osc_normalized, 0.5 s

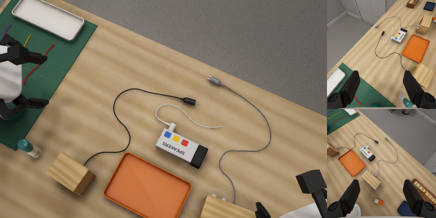R 325 -343 306, 51 38 -78, 63 -77 4, 89. L 404 174 231, 36 -63 -68, -89 -45 -5, 89. Camera 209 -168 896, 32 12 -94, 34 -94 0

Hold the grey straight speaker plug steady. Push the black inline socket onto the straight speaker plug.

[0.184, 0.096, -0.111, 0.018, -0.012, 0.074, -1.00, 0.091, -0.170, -0.066, -0.019, 0.007, -0.053, -1.00]
